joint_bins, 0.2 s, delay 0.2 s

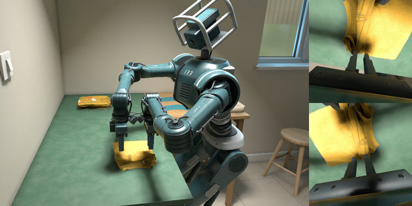R joints 92 -13 -101 67 -83 82 79, 422 142 80, 0 -3 -100, -1 100 -3, 22. L joints 73 47 -84 137 78 -92 89, 295 137 76, 0 -4 -100, 1 -100 4, 19. Torso joints 315. Base. Camera 467 1126 616, -17 -93 -33, -98 17 3

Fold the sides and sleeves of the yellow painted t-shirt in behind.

128 140 129 142 127 123 129 51 134 114 121 119 130 127 134 44 127 128 128 128
